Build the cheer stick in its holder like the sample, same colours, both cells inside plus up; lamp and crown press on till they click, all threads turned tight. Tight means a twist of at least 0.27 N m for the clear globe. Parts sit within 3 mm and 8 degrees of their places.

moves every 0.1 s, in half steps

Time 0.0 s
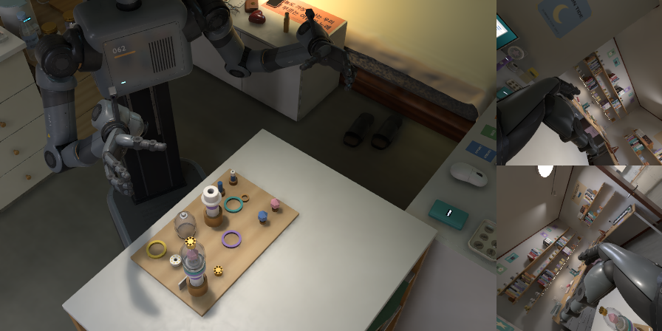C549 R440725443586490449449493415096t517487622i529606624m506607625r482607621e362800517 L546733526459488410409507541096t517513622i529394624m506393625r482393621e490799618

hold
Lm500502500
Lm500519499r501511502
Lm500544486r504542495
Li500501500m500555464r505563468
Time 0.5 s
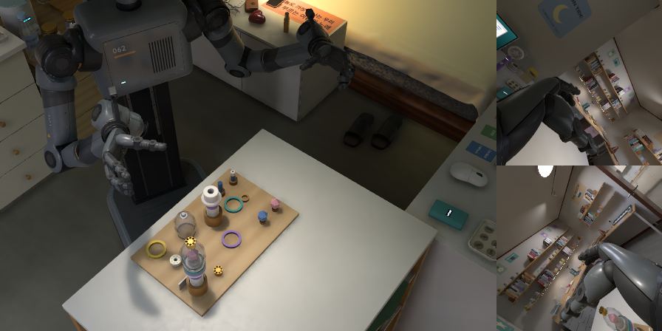C549 R440725443586490449449493415096t517487622i529606624m506607625r482607621e362800517 L546733526459488410409507541086t517513622i529394624m506426618r485421621e490799618

Lm500542457r504552450
Lr501525456
Lm500505486
Lm500502493r500501493
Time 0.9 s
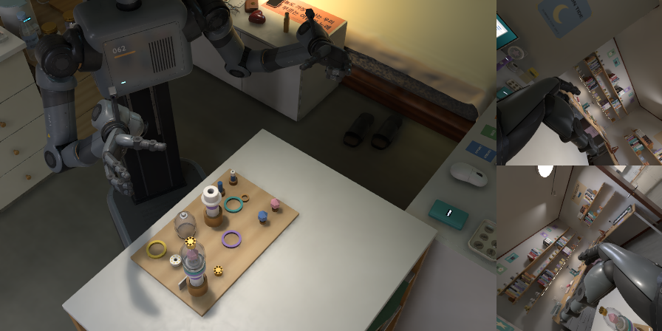C549 R440725443586490449449493415096t517487622i529606624m506607625r482607621e362800517 L546733526459488410409507541071t517513622i529395624m506456579r487461571e490799618

Lm500500495r500500495
Rm500498500 Lr500499496
Rm500481499r501490501
Rm500456486r504458495
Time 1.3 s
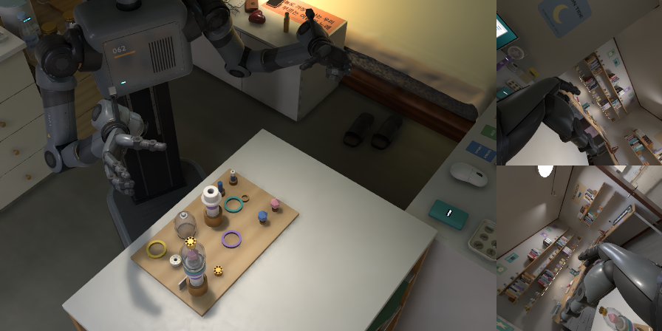C549 R440725443586490449449493415096t517487622i529606624m506595624r483600622e362800517 L546733526459488410409507541071t517513622i529395624m506456575r487460567e490799618

Ri500499500m500444464r505437468
Rm500458457r504448448
Rm500481468r501476454
Rr500496476
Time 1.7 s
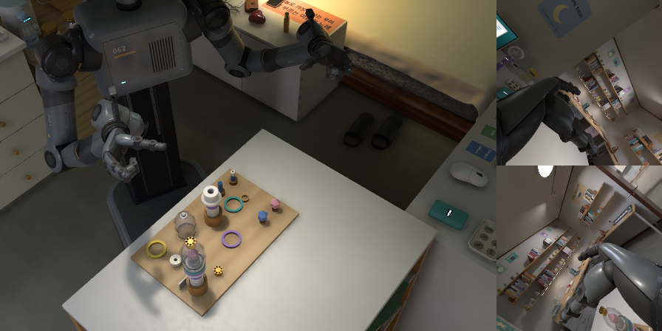C549 R440725443586490449449493415071t517487622i529605624m506544580r487540572e362800517 L546733526459488410409507541071t517513622i529395624m506456575r487460567e490799618

Rm500498493r500500492
Ri500499501m500500496 Li500501501
Rt500506502i499489502m500500497 Lt500494502i499511502
R500498500t500511502i498484502 L500498500t500489502i498517502
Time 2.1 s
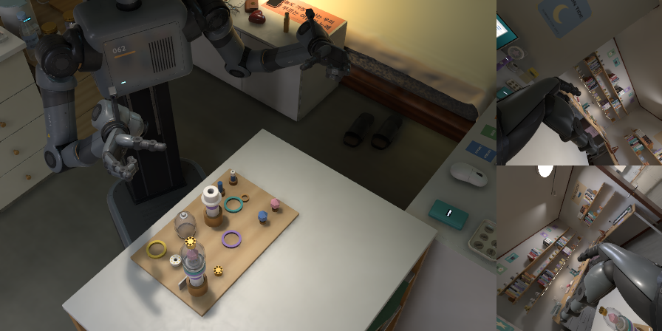C549 R440725443586490449449493415065t517490623i528598625m506544575r487540567e362800517 L546733526459488410409507541065t517510623i528402625m506456575r487460567e490799618

Rt500512501i499486500 Lt500488501i499514500
Rt500512500i499490499 Lt500488500i499509499
Rt500510500i499491500 Lt500490500i499509500
Rt500512500i499488500 Lt500488500i499512500
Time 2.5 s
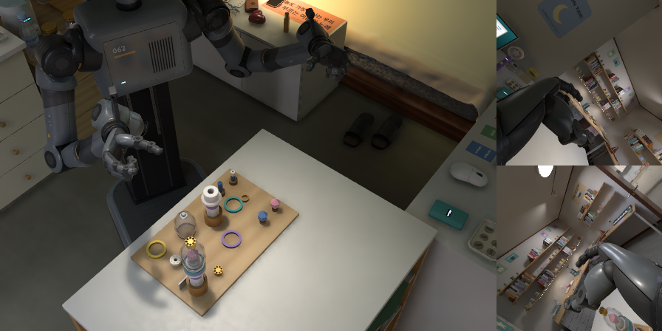C549 R440724443586490449449493415042t517505624i527583625m506544575r487540567e363800517 L546733526459488410409507541043t517495624i527417625m506456575r487460567e490799618

Rt500512500i499488500 Lt500488500i499512500
Rt500510500i500495500 Lt500490500i500505500
Rt500509500i500495500 Lt500491500i500505500
Rt500504500i499492499m500500499r500500499 Lt500496500i499508499m500500499r500500499
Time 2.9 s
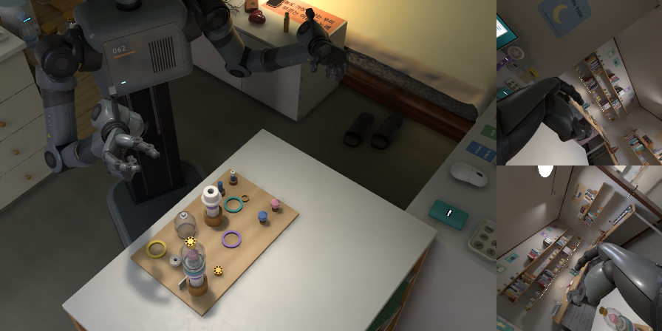C549 R440724443586490449449493415025t517517624i526574625m506544575r487540567e362800517 L546733526459488410409507541026t517483624i526426625m506456575r487460567e490799618

Rt500497500i500499500m500500499 Lt500503500i500501500m500501500r500500499
R500494500t500501500i500500501m500499500 L500494500t500499500i500500501m500501500r500501500
R500482500t500511498i499492498m500500499e500482500 L500480500t500489498i499508498m500500499r500500499e500482500
R500466500t502531492i497472490m500500497r500500498e499464502 L500466500t502469492i497528490m500500497r500500498e498464499
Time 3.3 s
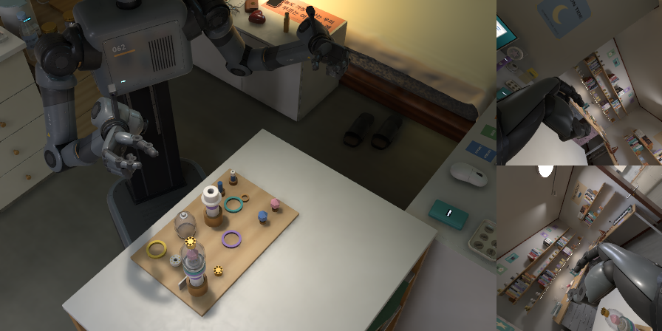C549 R440723442586490449448493415021t517519624i526570625m506543575r487540566e363799516 L546731526459488410409506541022t517481624i526430625m506457575r487460566e491798618

R499454502t500502500i500502500m500501500r500500501e500454500 L497454501t500498500i500498500m500499500r500499500e500454500
R497446501r500500501e505454493 L499446502r500500501e508454501
R500450500m500500502e504456495 L500450500m500500502e506454500
R500456500e501458498 L501456498e502458501
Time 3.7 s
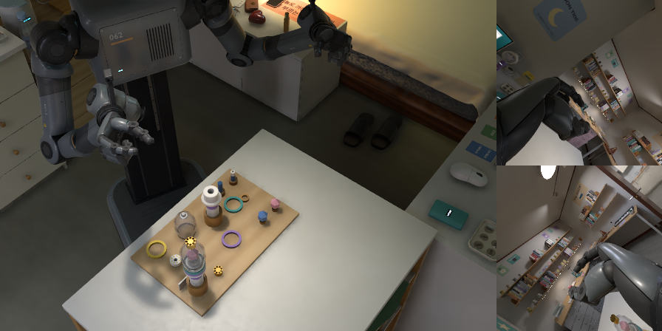C549 R440711443586490449449493415019t517522623i526571625m506544574r487540567e363789515 L546719526459488410409507541019t517478623i526429625m506456575r487460566e492788619

R500460500e500458500 L500460500e500460500
R500460500t500499500e500460500 L500460500t500501500e498460499
R500460500e499460502 L500462500e497460501
R500460500e500460500 L500460500e497460501
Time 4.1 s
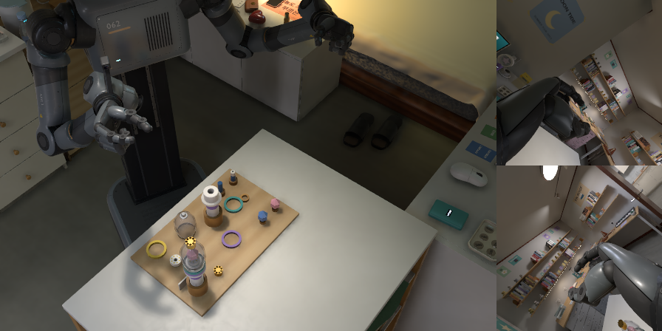C549 R440702443586490449449493415021t517521624i526572625m506544575r487540567e363780515 L546710526459488410409507541021t517479624i526428625m506456575r487460566e492779619

R500460500e499460502 L500460500e498460499
R500464500e496460505 L500464500e494460500
R500476500e494466510 L500476500e487466499
hold
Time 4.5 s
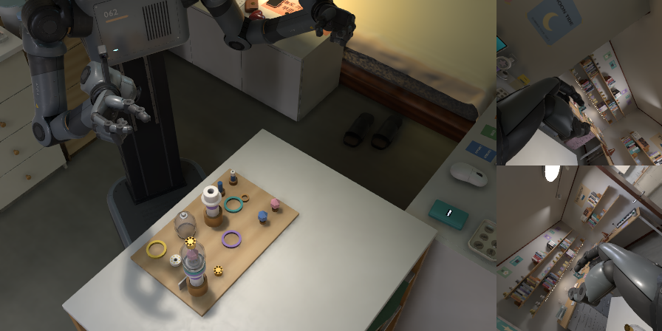C549 R440696443586490449448493415021t517521624i526572625m506544575r487540567e363772516 L546704526459488410409507541021t517479624i526428625m506456575r487460566e491771619

R498498499
L500500500
hold
hold
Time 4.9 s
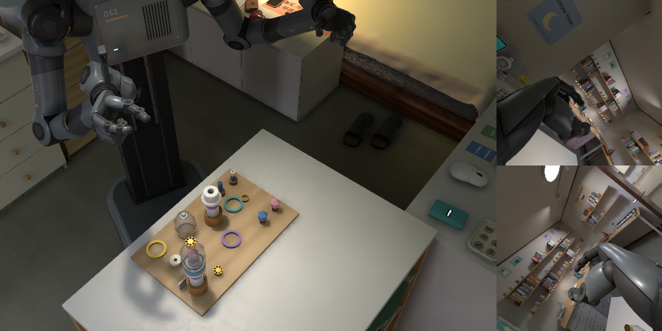C549 R440696442586490449449493415021t517521624i526572625m506544575r487540567e362771517 L546704526459488410409507541021t517479624i526428625m506456575r487460566e490770618

R522514505504492510500 L479500478505506498500
R543532507510482523500 L459502453512512498500
R553550507512478533500e478480465 L444508436517518496500
R555564509516476541500e474476459 L436514430521520496500
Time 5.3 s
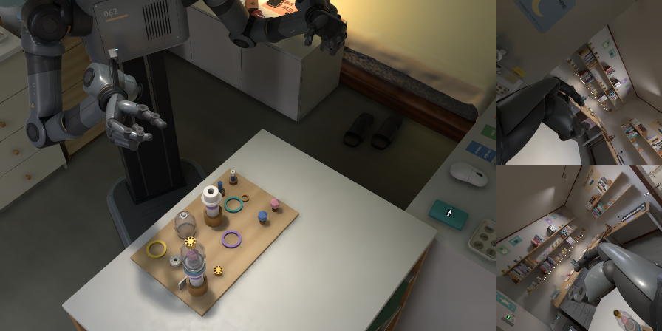C549 R449704444591509460461491408021t517521624i526572625m506544575r487540567e360769512 L537706516450497414414504550021t517479624i526428625m506456575r487460566e495768619

R549578512517476548500e472472458 L424522428525520493500
R539586516517474553500e471470460 L415530428529520492500
R520594515518476555500e468468463 L409546432534520490500
R505598513520480558500e469468464 L405558437537518489500
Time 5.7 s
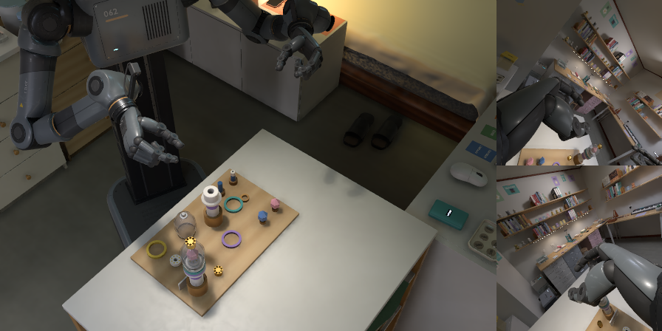C549 R456725448585548480481492402021t517521624i526572625m506544575r487540567e354763504 L518714501438519424422496562021t517479624i526428625m506456575r487460566e506763617

R488598508519482560500e472468469 L405576446540516486500
R474594506520484558500e474470474 L410590457542512483500
R460584507519488553500e472472478 L420604474543508479500
R452572506517490548500 L435614491545504475500
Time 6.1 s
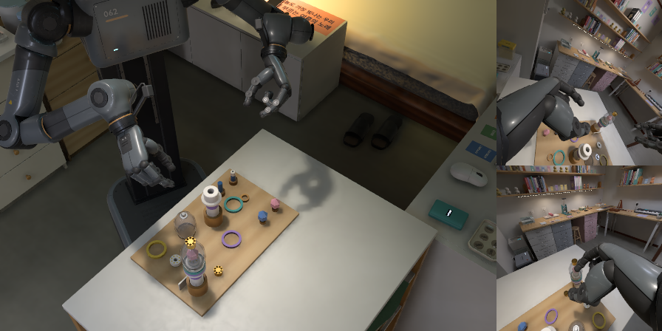C549 R449746450560580496494500400021t517521624i526572625m506544575r487540567e348757499 L500736493437549439426486566021t517479624i526428625m506456575r487460566e515758614

R450558506516492541500 L456620508546498473500e523480496
R455546503512496533500 L476620521542494472500e514484503
R471526501507498520500 L496614535537490472500e508484518
R491508501503500508500 L514604545532488470500e506484526
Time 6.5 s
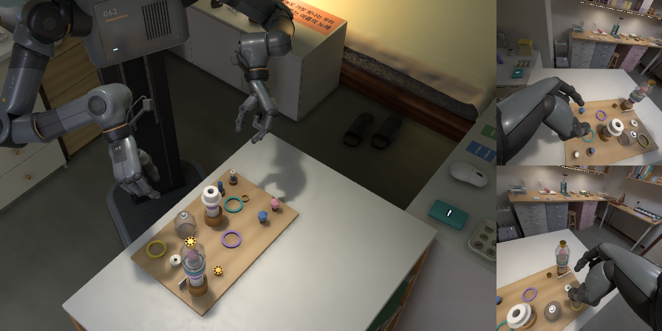C549 R441754451543590504496506400021t517521624i526572625m506544575r487540567e344753497 L496759497450573453420483558021t517479624i526428625m506456575r487460566e518754616

L527588550527488470500e503482534
L536574549521488474500e501482535
L539558546516488476500e498480536
L535544540513490479500e499484530
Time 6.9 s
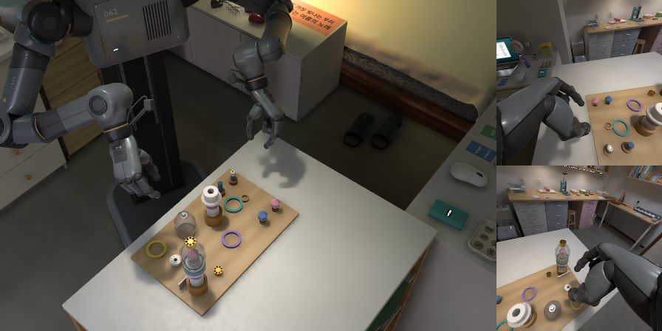C549 R441754451542591504496506400021t517521624i526572625m506544575r487540567e344754497 L505777509473589463412492547021t517479624i526428625m506456575r487460566e518750624

L522524524509494489500e499488517
Le500498504
hold
hold
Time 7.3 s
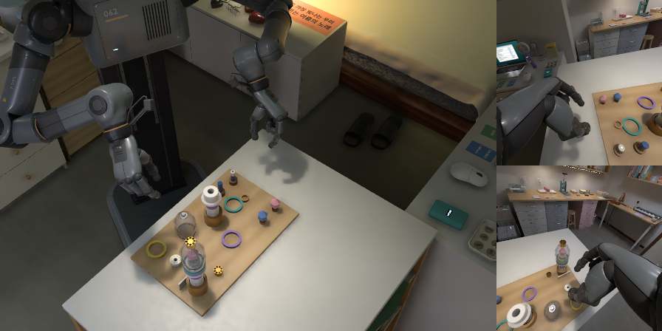C549 R441754451542591504496506400021t517521624i526572625m506544575r487540567e344753497 L507779511476591465411494545021t517479624i526428625m506456575r487460566e518749626

hold
hold
Re490488494
Re475466481
Re468452474
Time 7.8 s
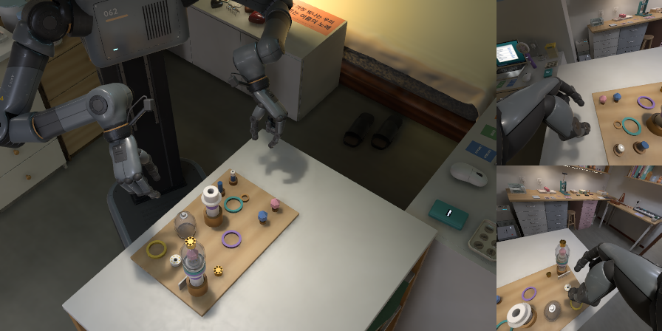C549 R441754451542591504496506400021t517521624i526572625m506544575r487540567e342750495 L507779511476591465411494545021t517479624i526428625m506456575r487460566e518749626

Re468444472
Re470448477
hold
L499500502
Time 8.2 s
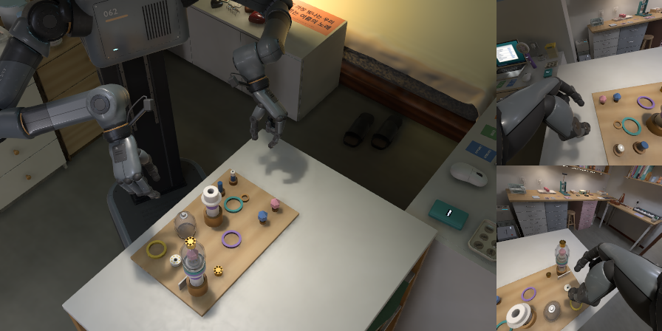C549 R441754451542591504496506400021t517521624i526572625m506544575r487540567e337741490 L506779511476591465411494545021t517479624i526428625m506456575r487460566e518749626

R500500500
hold
hold
L485512494501508498500t500498500i500503500
L468528489501518498500t500494499i499506499
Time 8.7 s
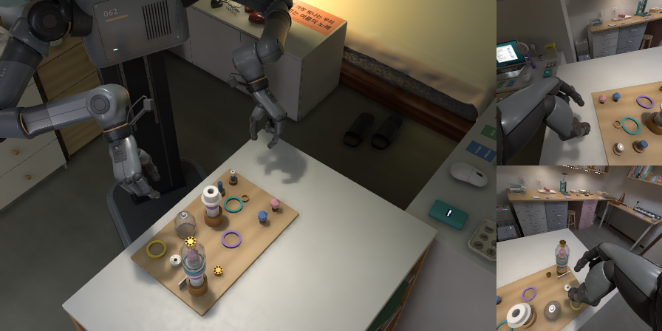C549 R441754451542591504496506400021t517521624i526572625m506544575r487540567e337741490 L505780510475591466412494547020t517479624i526428625m506456575r487460566e518749625

L453540483503530499500t501478495i498521494m500500498r500500498
L443548481504540500500t500497499i500504499m500500499r500500501
L441552480505542498500t502485496i499515495m500500498r500500499e507506477
L446550480503540497500t500510502i501490503m500500501r500500501e504510474
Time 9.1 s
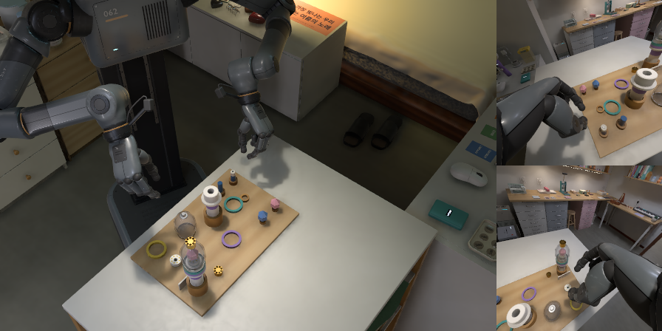C549 R441754451542591504496506400021t517521624i526572625m506544575r487540567e337741490 L494790507469592476427493568002t517467621i525441622m506456574r487460566e520750621

L457540484503532499500e505508476
L470532490502522501500t499511503e502506484
L481524494502514501500
L490518498500508500500
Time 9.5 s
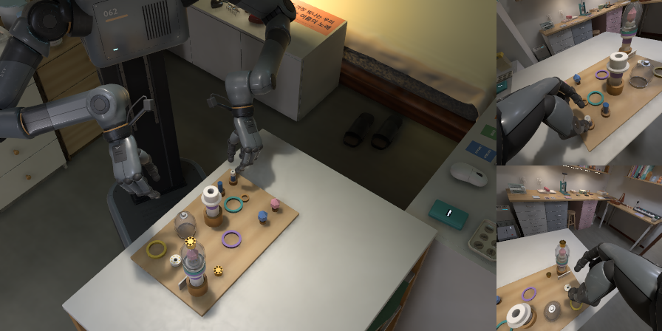C549 R441754451542591504496506400021t517521624i526572625m506544575r487540567e337741490 L486797504466592483441493580014t517475623i525433625m506456575r487460566e520751617

L496514498i500499500
L498510499
L500506500
hold
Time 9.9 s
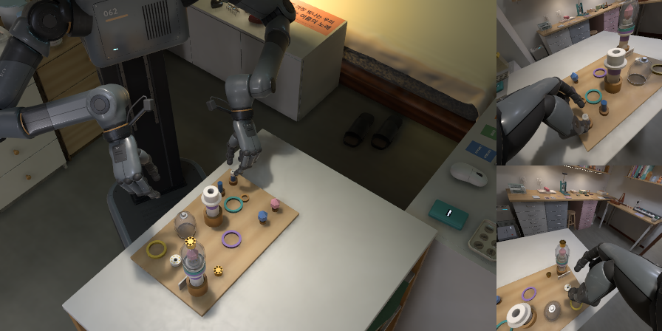C549 R441754451542591504496506400021t517521624i526572625m506544575r487540567e337741490 L485800504466592483442493581015t517476624i525432625m506456575r487460566e520752617

hold
hold
L498512499t500498500
L496526498t500494499i499504499m500500499
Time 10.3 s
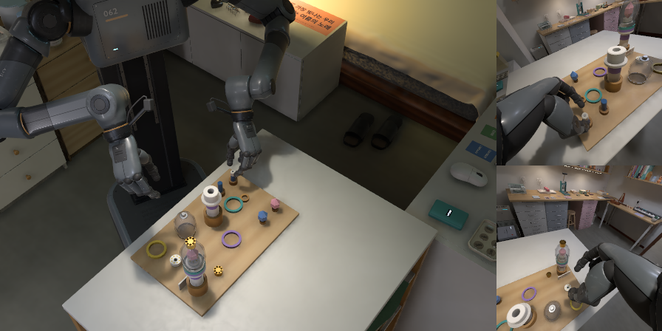C549 R441754451542591504496506400021t517521624i526572625m506544575r487540567e337741490 L485802504466592483442493581014t517475624i525432625m506456575r487460566e520752617

L496526498t500497500i500502500m500500501
L500520500499502502500t500498500m500500501
Lt501495499i500504499m500500499r500500499
L500502500500500500500t500497500i500503500m500500499r500500501
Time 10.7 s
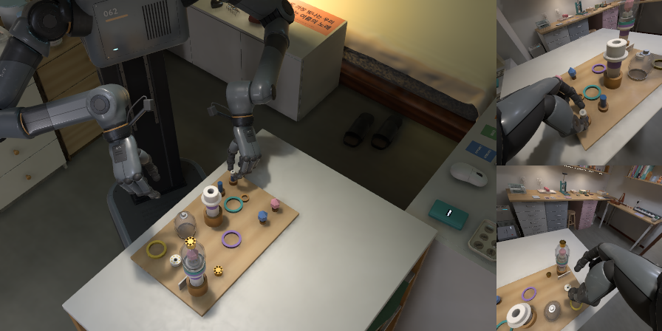C549 R441754451542591504496506400021t517521624i526572625m506544575r487540567e337741490 L485805503465592483443493582007t517470623i525436624m506456574r487460566e519753617

Lt500496500i500503500m500499500
Li500502501m500500501r500500501
Lt500497500i500503500
Lt500497500i500504500
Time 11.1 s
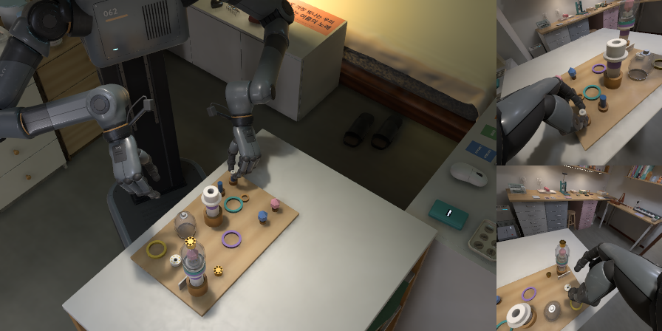C549 R441754451542591504496506400021t517521624i526572625m506544575r487540567e337741490 L485805503465592484442493581003t517467623i525439625m506456575r487460567e519753617

Lt500496500i500505500
Lt500499500i500502500
Lt501494498i500506498m500500498r500500498
Lt501489496i499510495m500500497r500500497
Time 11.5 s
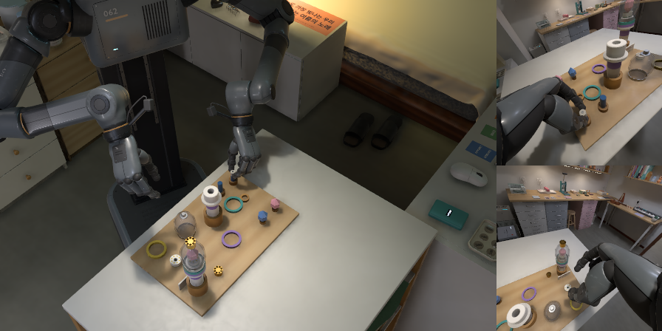C549 R441754451542591504496506400021t517521624i526572625m506544575r487540567e337741490 L485805503465592483442493581001t517466623i525440625m506456574r487460566e519753617

Lt501488496i499511496
Lt502487496i499512496m500500497r500500497
L500494500m500500497r500500497
L500484500m500500497r500500497
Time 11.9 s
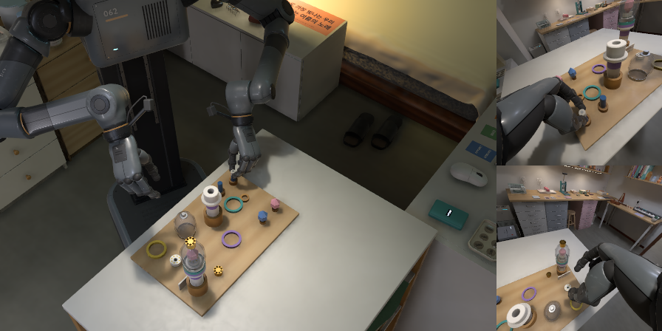C549 R441754451542591504496506400021t517521624i526572625m506544575r487540567e337741490 L485804503465592483442493581000t516464623i525441625m506456570r487460562e519753617

L499460497t503489497m500500497r500500497
L497434492500498500500e509496489
L490414472500496500500m500500497r500500497e509508463
L479406450500494500500e508518428
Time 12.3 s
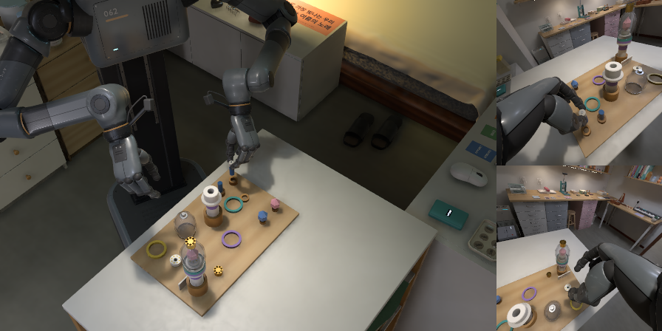C549 R441754451542591504496506400021t517521624i526572625m506544575r487540567e337741490 L484789500465592483441493580000t516465623i525441625m506456567r487460559e521752613

L471410428500492500500t504488496m500500497r500499498e502524395
L464422414500490500500e491524373
L462430409500492500500e486516367
L464436414500492500500i499512495m500499498r500499499e483500372
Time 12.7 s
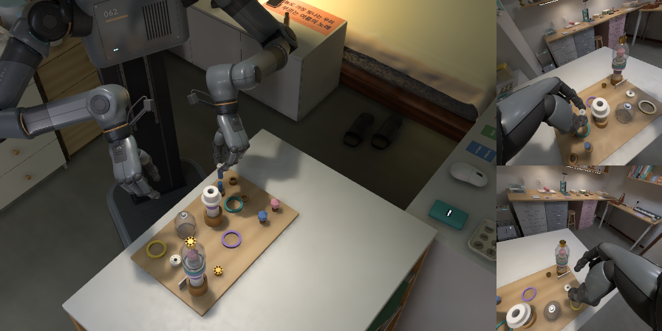C549 R441755451542591504496506400021t517521624i526572625m506544575r487540567e337741490 L476773482466592481436492577000t516464623i525441625m506456565r487459558e520757588

L469454429500494500500e498480395
L476474443e503474424
L488500467498498499500e503482462
L495514485e505488489
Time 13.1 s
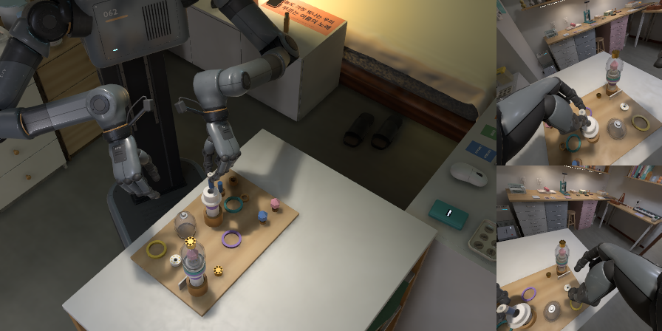C549 R441754451542591504496506400021t517521624i526572625m506544575r487540567e337741490 L471769471467592480434493575000t516465623i525441624m506455563r487458557e520753571

L499518497e509490499
L500512500500500500500e511490500
L502506501e506494500
Le502496501
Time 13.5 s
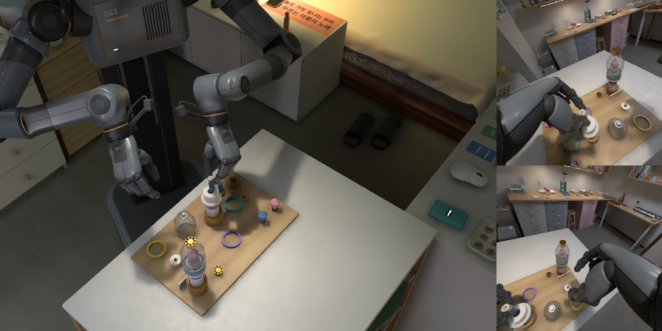C549 R441754451542591504496506400021t517521624i526572625m506544575r487540567e337741490 L472771471467592480434493575000t516465623i525441624m506455563r487458557e522751571

hold
hold
hold
L497504501501500503500
L495506502505500504500
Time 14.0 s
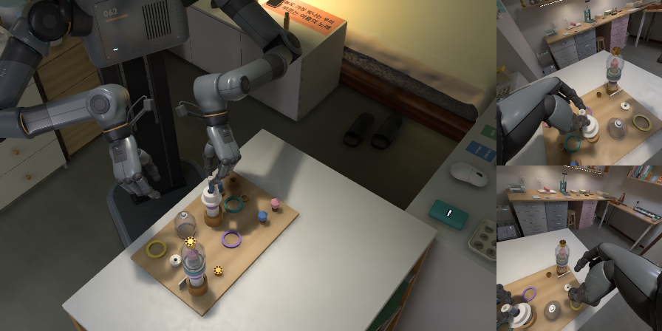C549 R441754451542591504496506400021t517521624i526572625m506544575r487540567e337741490 L471772471467592480434492575000t516465623i525441624m506455563r487458557e522751571

L496506500
L498506499
L500508500
L501510503
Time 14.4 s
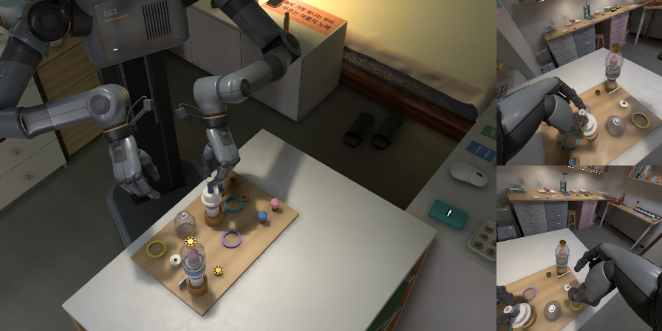C549 R441754451542591504496506400021t517521624i526572625m506544575r487540567e337741490 L471773471465592482434490575000t516465623i525441624m506455563r487458557e521751571

L501512503
L500512500t505488496r500499499
L500512500
L500510500
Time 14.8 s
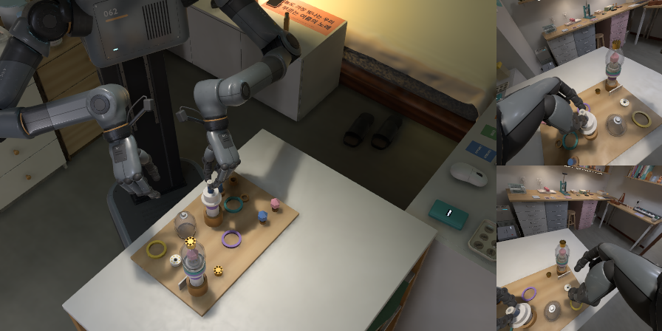C549 R441754451542591504496506400021t517521624i526572625m506544575r487540567e337741490 L471776471465592482434490575000t517465623i525441624m506455563r486457556e521752572

L500510500
L500510500
L499512502
L499512502
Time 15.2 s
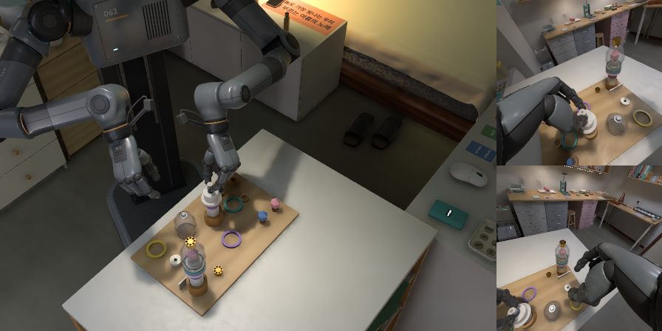C549 R441754451542591504496506400021t517521624i526572625m506544575r487540567e337741490 L471778471466592482434490575000t517465623i525441624m506455563r486457556e521752572

L500512500
L500510500
L500506500
hold
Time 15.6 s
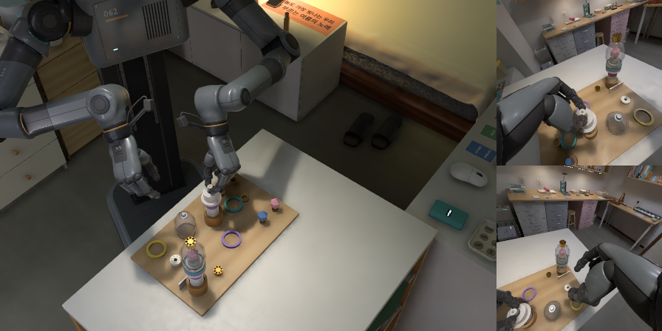C549 R441754451542591504496506400021t517521624i526572625m506544575r487540567e337741490 L471780471465592482434490575000t517465623i525441624m506455563r486457556e521753573

hold
Lt502491498i499509497
Lt501497499i500503499
Lt500501500i500499500
Lt500501500i500499500
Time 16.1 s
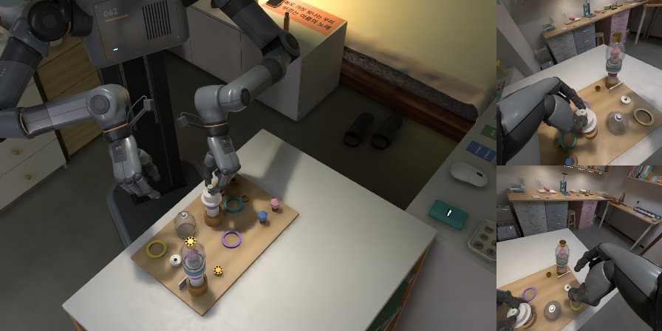C549 R441754451542591504496506400021t517521624i526572625m506544575r487540567e337741490 L471780471466592482434490575002t517466623i525440625m506455563r486457556e521753573

Lt500502500i500498500
Lt500502500i500498500
Lt500506500i500494500m500500502r500501502
Lt500506500m500501506r500501505
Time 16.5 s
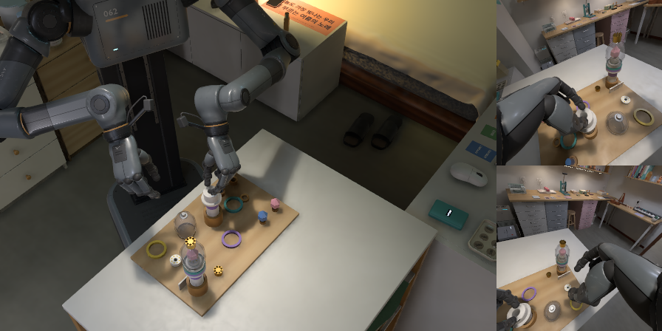C549 R441754451542591504496506400021t517521624i526572625m506544575r487540567e337741490 L471780471465592482434490575006t517468623i525438625m506455563r486457556e521753573

Lt500505500m500500506r500501505
Lt500503500i500499500m500500506r500501505
L500498500t500502500i500499500m500500506r500501505
L499488502t500502500r500501505
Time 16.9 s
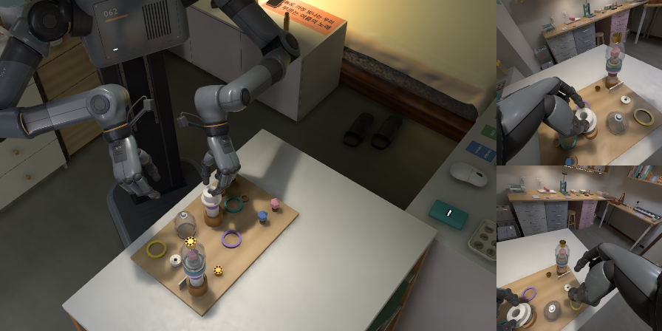C549 R441754451542591504496506400021t517521624i526572625m506544575r487540567e337741490 L471780471465592482434490575013t517474623i525433625m506456571r487459563e521753573

L501476507m500501503e501500503
L508474533500504500500m500500502
L513484564498506499500m500500501r500500501
L519510586498508499500
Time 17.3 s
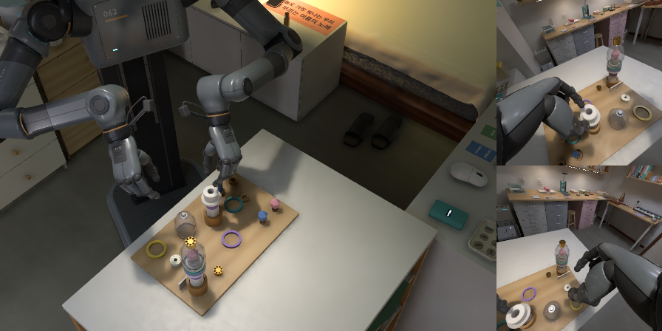C549 R441755451542590504496507400021t517521624i526572625m506544575r487540567e337741490 L472776476465592482435490576015t517475623i525432625m506456575r487460566e524752579

L518538587498512499500e523490602
L514566566500512500500e509496590
L507582540500510500500e499502566
L503576519500508500500e495506539
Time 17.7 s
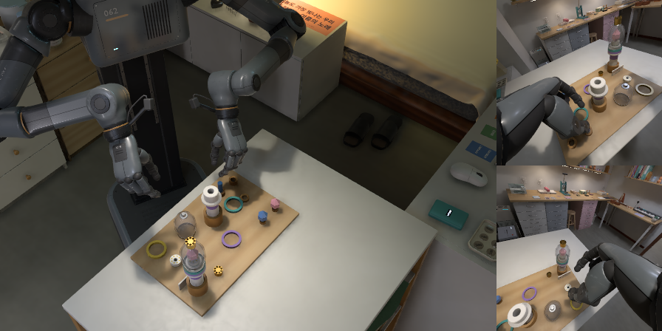C549 R441754451542591504496506400021t517521624i526572625m506544575r487540567e337741490 L475786492465592484441492580015t517475623i525432625m506456575r487460567e526750597

L502558505500506500500
L501538503
L501526503
L499516502
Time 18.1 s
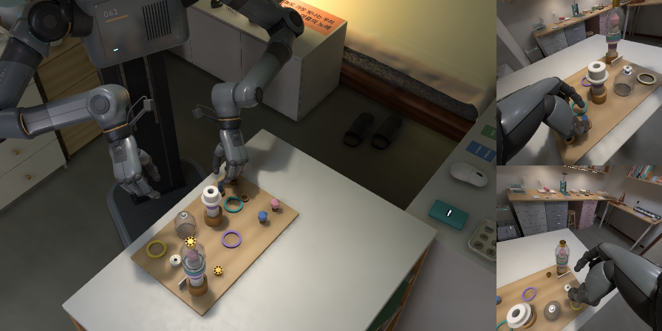C549 R441754451542591504496506400021t517521624i526572625m506544575r487540567e337741490 L476798493464592485444492582015t517475623i525432625m506456575r487460567e525752600

L498512499
hold
hold
hold
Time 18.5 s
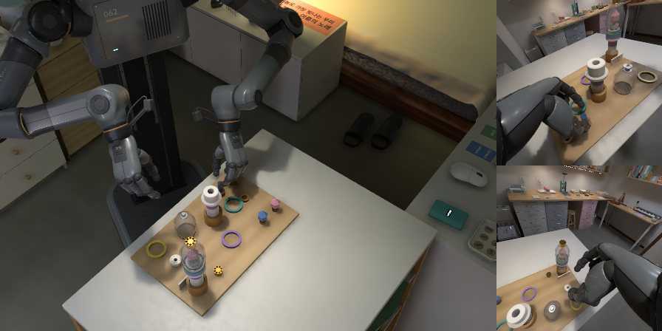C549 R441754451542591504496506400021t517521624i526572625m506544575r487540567e337741490 L475799493464592485444492582015t517475623i525432625m506456575r487460567e525752600

L502514501498502499500t500497500i500502500
L504528500i500503500
L504530500t500493499i499507499m500500498r500500498
L500520500t500497500i500504500m500500501r500501500
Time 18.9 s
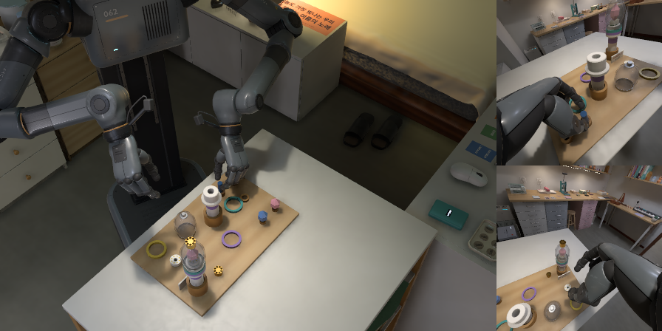C549 R441754451542591504496506400021t517521624i526572625m506544575r487540567e337741490 L476804493464592484444493583010t517472623i525436625m506456574r487460566e524753601

L499510502t500497500i500504500m500500501r500500501
Lt500498501i500503501m500500501r500500501
L500500500t500497500i500504500
Lt500496500i500505500
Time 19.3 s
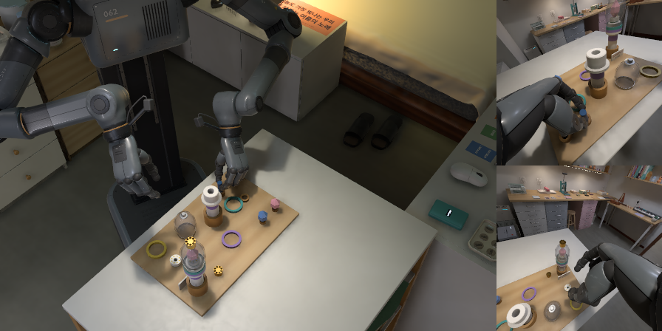C549 R441754451542591504496506400021t517521624i526572625m506544575r487540567e337741490 L476805493464592484444493583004t517469624i525440625m506456575r487460567e524753601

Lt500495500i499506500
Lt501496499i500504499
Lt501492497i499508496m500500497r500500497
Lt502487495i499513494
